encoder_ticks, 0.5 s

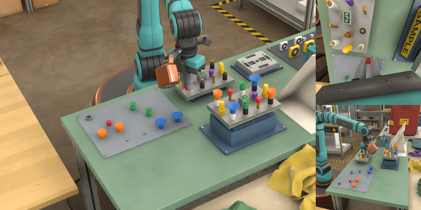R joints -7 3 98 0 79 53, 686 76 88, 0 -1 -100, 72 70 0, 14. Camera 2078 -114 1068, -80 5 -60, 11 99 -6
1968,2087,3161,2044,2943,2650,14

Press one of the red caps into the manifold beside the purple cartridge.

1856,2039,3197,2048,2958,2729,7
